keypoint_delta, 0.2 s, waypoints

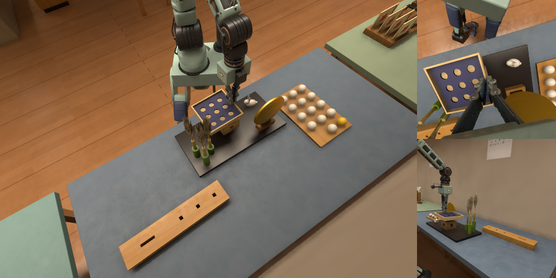R 44 624 509, -1 100 0, 85 1 53, 4. Base. Camera 772, -7 88 47, 100 8 0

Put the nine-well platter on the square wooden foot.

R528504499506500503498500498 B500500500
